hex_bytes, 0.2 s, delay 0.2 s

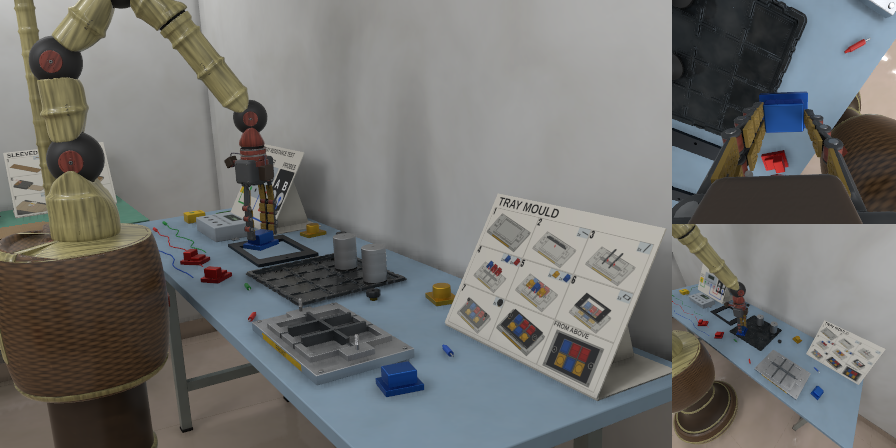R -218 407 1739, -1 100 2, -57 1 -82, 53. Base. Camera 1376, -2 23 97, 100 7 0

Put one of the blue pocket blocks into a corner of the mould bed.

AAC8B780680080199BAEB800800800
